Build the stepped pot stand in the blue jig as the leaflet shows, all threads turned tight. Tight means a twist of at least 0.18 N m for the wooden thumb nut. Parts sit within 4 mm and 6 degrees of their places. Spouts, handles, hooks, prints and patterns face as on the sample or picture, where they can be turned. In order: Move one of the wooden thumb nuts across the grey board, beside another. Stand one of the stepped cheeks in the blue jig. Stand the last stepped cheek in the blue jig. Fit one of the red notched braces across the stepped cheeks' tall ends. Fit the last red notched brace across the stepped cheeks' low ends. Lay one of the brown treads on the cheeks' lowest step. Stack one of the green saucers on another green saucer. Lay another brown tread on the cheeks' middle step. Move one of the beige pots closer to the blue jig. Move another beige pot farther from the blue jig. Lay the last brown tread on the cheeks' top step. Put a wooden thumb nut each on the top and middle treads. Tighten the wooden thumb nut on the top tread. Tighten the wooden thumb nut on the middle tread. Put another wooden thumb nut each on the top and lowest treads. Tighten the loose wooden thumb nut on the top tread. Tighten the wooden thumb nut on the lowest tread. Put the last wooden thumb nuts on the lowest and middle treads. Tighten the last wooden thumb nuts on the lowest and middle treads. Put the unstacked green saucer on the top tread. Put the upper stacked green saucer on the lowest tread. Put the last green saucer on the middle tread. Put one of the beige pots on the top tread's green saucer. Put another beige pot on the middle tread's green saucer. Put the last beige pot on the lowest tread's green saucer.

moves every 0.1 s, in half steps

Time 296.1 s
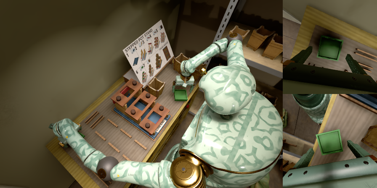C554 R562713407499599488400499504110e627634438 L388715330477596514549499587110e459666279

L500500500
L500500500
hold
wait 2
R500504498 L500504500
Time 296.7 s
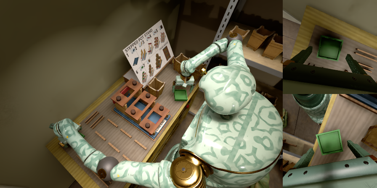C554 R562713407499599488400500504110e627634438 L388715330477596514549499587110e459666279

R500510498 L498510500
R500522498e494514502 L496522504
R500534496e488524501 L494532506
R502536496e492522502 L494534504
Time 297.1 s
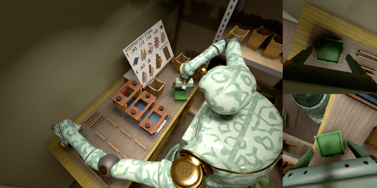C554 R562717407499599488400500504110e625637439 L387720331477596514549499587110e459666282

R502530496500500500500 L494528504
R500520496 L494520502
R500512498 L498512502
hold
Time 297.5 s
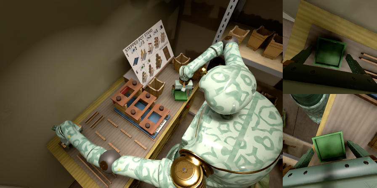C554 R562722406499599488400500504110e624639439 L386725331477596514549499587110e460665285

hold
L500500498
R500500498500500500460 L500500498500500500460
R500500498500500500460 L500498500500500500460
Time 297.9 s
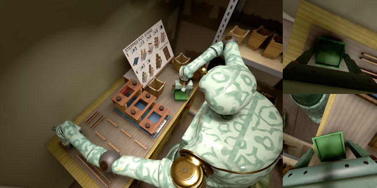C554 R562722406499599488400500504110e624639439 L386725331477596514549499587095e460665285

R500500500500500500460 L500498500500500500460
R502498500500500500460 L500498500500500500490
R502498500500500500490 L500498500500500500490
R500498498502500500490 L502498500500500500490
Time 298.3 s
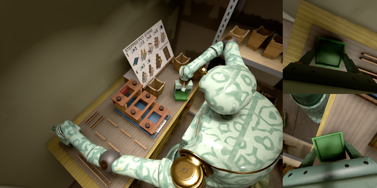C554 R562722406499599488400500504085e624639439 L386725331477596514549499587085e460665286

R500500500502500500490
R500500500500500500500
hold
hold
hold
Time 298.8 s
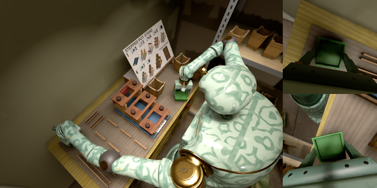C554 R562722406500599488400500504085e624639439 L386725331477596514549499587085e460665286

R502490498 L500490498
R502480498 L502480498
R500462498500498500500 L510464493
R496446496500494500500 L523448485
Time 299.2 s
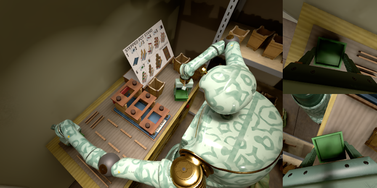C554 R562717406499599488400500503085e625638439 L387719331477596514549500587085e460666282

R485430485500484500500 L535430482500502500500
R471424471502474500500 L547416484
R456432456502468500500 L556414497500504498500
R445446443500466500500 L564418511500504498500
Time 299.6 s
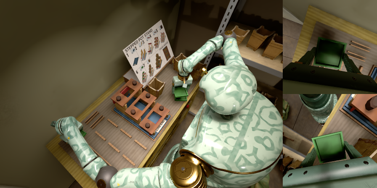C554 R555702399502599490401500484085e617631440 L398703329477596514551499586085e459667270

R435462437500464500500 L569426528498504498500
R431476432500464500500 L570434540498504498500
R429484430500464500500 L573442554500504498500
R430488428498464500500 L575452562500504498500
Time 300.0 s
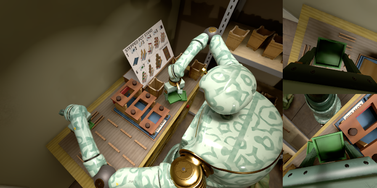C554 R542697387505599491408501461085e592624439 L411691336477596514553500585085e457664270

R428490428498464502500 L575456568500504498500
R428490428498466502500 L575458570500504500500
R428492428498466502500 L577458570500504500500
R430498428498464502500 L575460568500504498500
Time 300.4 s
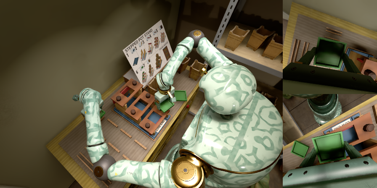C554 R525695370508599492423501436085e568622430 L428681352478597514555500583085e457659279

R431508432498466502500 L573460568502504498500
R435518439498468500500 L573462568502504500500
R452532454498478500500 L573460568500504500500
R471540473498488502500 L573460568500504500500
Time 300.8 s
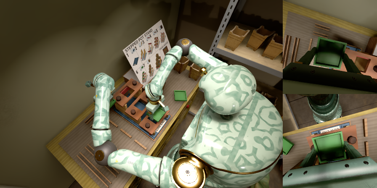C554 R514700358510599493437501422085e551627418 L443673366479597515557500582085e458651291

R487534489 L575460568500504500500
R496518498 L575462568500504500500
R500506500 L573468568502504500500
L575480568502504500500e537482570
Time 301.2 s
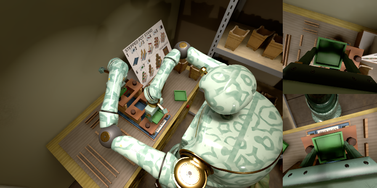C554 R513704357509599493438500422085e550630417 L459666381479597516559500580085e462643305

L569506564500504500500
L559532555500504500500
L540550536
L519552517
